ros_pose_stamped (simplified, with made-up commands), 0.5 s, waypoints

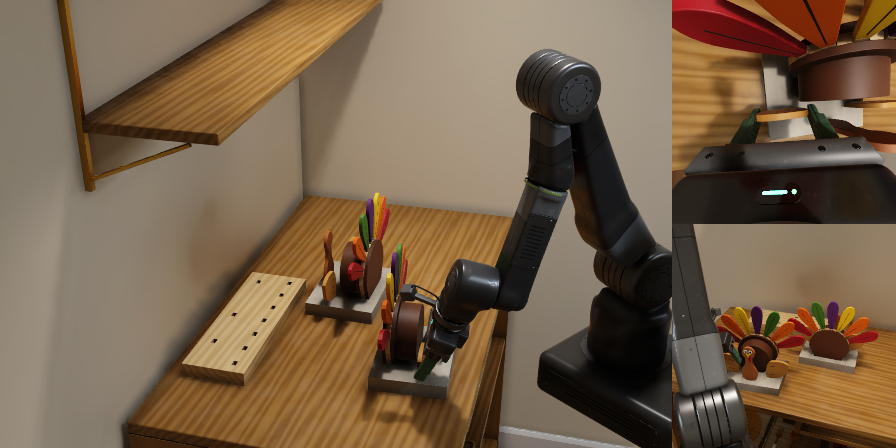R 273 332 73, 44 4 -90, 60 -76 26, 66. Base. Camera -725 1341 1046, 70 -56 -44, -63 -77 -2
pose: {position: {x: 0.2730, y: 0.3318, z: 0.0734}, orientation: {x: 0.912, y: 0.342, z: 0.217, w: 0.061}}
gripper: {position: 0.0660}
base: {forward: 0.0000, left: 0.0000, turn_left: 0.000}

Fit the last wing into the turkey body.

pose: {position: {x: 0.2731, y: 0.3320, z: 0.0727}, orientation: {x: 0.912, y: 0.342, z: 0.217, w: 0.062}}
gripper: {position: 0.0820}
base: {forward: -0.0004, left: 0.0002, turn_left: 0.000}
